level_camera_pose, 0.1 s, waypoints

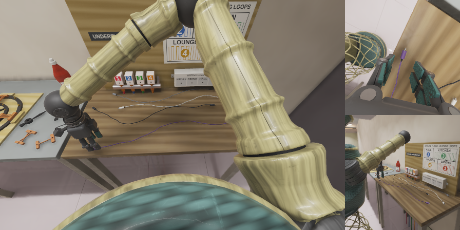R -343 537 308, 0 100 0, -22 0 98, 50. Base. Head -12 49. Camera 596, 0 76 65, 100 0 0
R414634327500600500478500598050 B500500500 E500500

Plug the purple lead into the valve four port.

R414635327500600500478500597049 E501500
